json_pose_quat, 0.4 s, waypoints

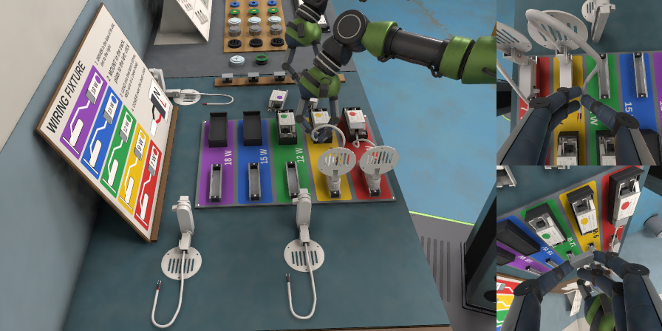R 504 59 150, -24 57 -79, -97 -15 20, 14, tips 0 -16 144, 12 27 148, -12 3 140. L 439 208 111, -14 39 -91, 98 21 -5, 0, tips 0 11 144, 12 -5 147, -12 -5 146. Base. Camera 331 999 764, 24 -68 -69, -95 -31 -3
{"right": {"position": [0.504, 0.059, 0.150], "rotation": [0.134, -0.696, 0.639, 0.299], "gripper": 0.014, "thumb": [0.000, -0.016, 0.144], "index": [0.012, 0.027, 0.148], "middle": [-0.012, 0.003, 0.140]}, "left": {"position": [0.439, 0.208, 0.111], "rotation": [0.179, -0.618, -0.758, -0.110], "gripper": 0.000, "thumb": [0.000, 0.011, 0.144], "index": [0.012, -0.005, 0.147], "middle": [-0.012, -0.005, 0.146]}, "base": [0.000, 0.000, 0.000]}

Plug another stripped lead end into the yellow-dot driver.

{"right": {"rotation": [0.136, -0.696, 0.639, 0.297], "gripper": 0.000, "thumb": [0.000, 0.001, 0.136], "index": [0.012, -0.003, 0.137]}, "left": {"position": [0.430, 0.164, 0.062], "rotation": [0.006, -0.573, -0.817, -0.062], "thumb": [0.000, -0.010, 0.133], "index": [0.012, 0.014, 0.137], "middle": [-0.012, 0.013, 0.137]}}
